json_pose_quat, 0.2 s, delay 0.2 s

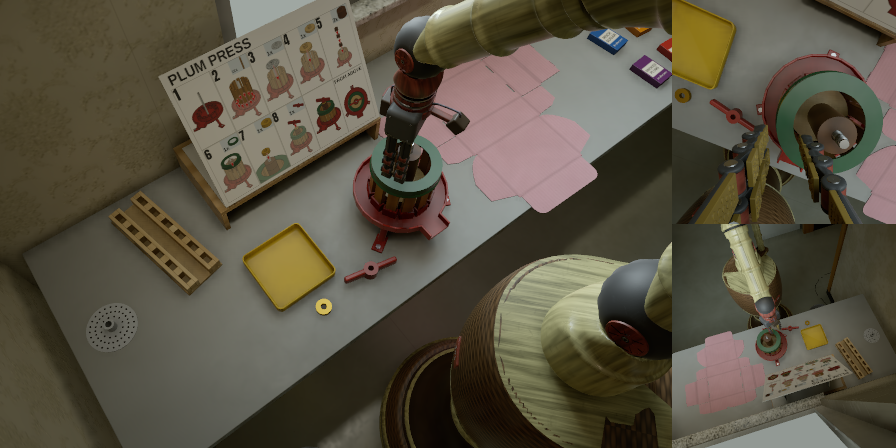R 386 -263 1035, -1 0 -100, -26 -97 0, 32. Base. Camera 399 301 1831, 8 -46 -88, -98 -21 2
{"arm": {"position": [0.386, -0.263, 1.035], "rotation": [0.002, -0.991, 0.131, 0.003], "gripper": 0.032}, "base": [0.000, 0.000, 0.000]}

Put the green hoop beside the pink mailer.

{"arm": {"position": [0.386, -0.264, 0.985], "rotation": [0.003, -0.991, 0.131, 0.006]}}
